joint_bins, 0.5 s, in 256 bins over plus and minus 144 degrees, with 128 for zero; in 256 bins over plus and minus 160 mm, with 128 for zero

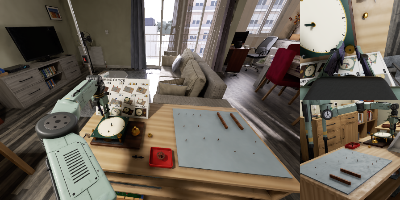R joints -43 101 100 52 -104 -89 -162, 871 201 96, 0 0 -100, 44 90 0, 32. Torso joints 586. Base. Camera 244 -14 605, 82 -13 -56, -16 -99 0

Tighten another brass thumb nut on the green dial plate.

128 127 126 128 130 127 172 39 128 128 128 128
